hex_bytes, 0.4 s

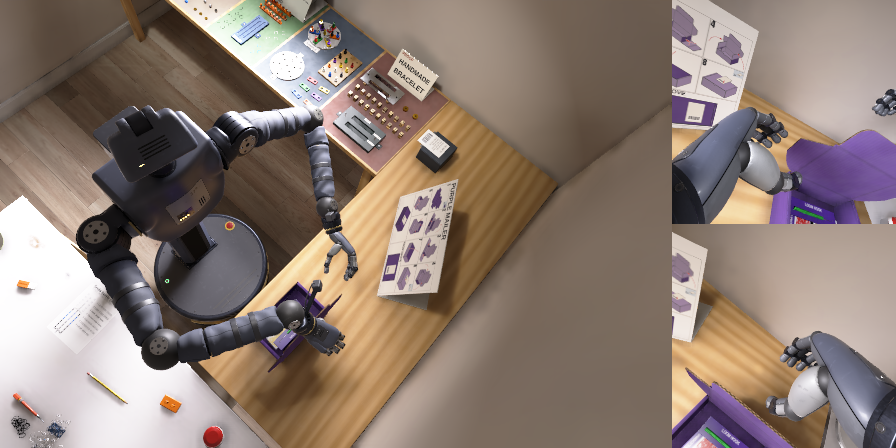R 114 1371 176, 7 99 12, 86 1 -51, 54, tips 15 12 124, 21 81 125, 4 81 125, -13 82 121, -28 84 109. L 155 1484 382, -30 36 -88, -95 -5 30, 54, tips 15 -13 125, 21 -82 126, 4 -81 126, -12 -80 122, -27 -82 109. Base. Camera 1683, 10 93 35, 99 -10 0

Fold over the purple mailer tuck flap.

81D88297E80080080070680080080080080080080080080080080080080080080088C6F68D25ED8EE9129248007C980180684B8008018568008008488017FF840801800800800
